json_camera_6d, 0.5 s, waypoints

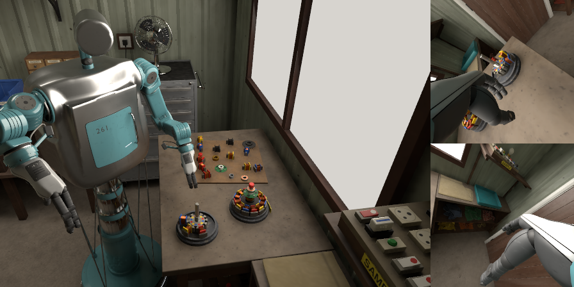R -356 158 709, -2 84 54, 79 35 -51, 96, tips 15 -12 123, 21 106 124, 4 106 125. L -102 163 1341, 12 75 65, -31 -59 74, 39, tips 15 -20 125, 24 -74 126, 7 -74 126. Base. Camera 960, 2 -84 -54
{"right": {"position": [-0.356, 0.158, 0.709], "rotation": [0.615, -0.413, 0.672, 0.788, 0.345, -0.509], "gripper": 0.096, "thumb": [0.015, -0.012, 0.123], "index": [0.021, 0.106, 0.124], "middle": [0.004, 0.106, 0.125]}, "left": {"position": [-0.102, 0.163, 1.341], "rotation": [-0.944, 0.287, -0.161, -0.307, -0.593, 0.744], "gripper": 0.039, "thumb": [0.015, -0.020, 0.125], "index": [0.024, -0.074, 0.126], "middle": [0.007, -0.074, 0.126]}, "base": [0.000, 0.000, 0.000]}

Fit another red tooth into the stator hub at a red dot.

{"right": {"position": [-0.356, 0.158, 0.709], "rotation": [0.615, -0.412, 0.672, 0.788, 0.346, -0.509], "gripper": 0.096, "thumb": [0.015, -0.012, 0.123], "index": [0.021, 0.106, 0.124], "middle": [0.004, 0.106, 0.125]}, "left": {"position": [-0.078, 0.075, 1.505], "rotation": [-0.668, 0.427, -0.609, -0.729, -0.540, 0.421], "gripper": 0.039, "thumb": [0.015, -0.020, 0.125], "index": [0.024, -0.074, 0.126], "middle": [0.006, -0.074, 0.126]}, "base": [0.000, 0.000, 0.000]}
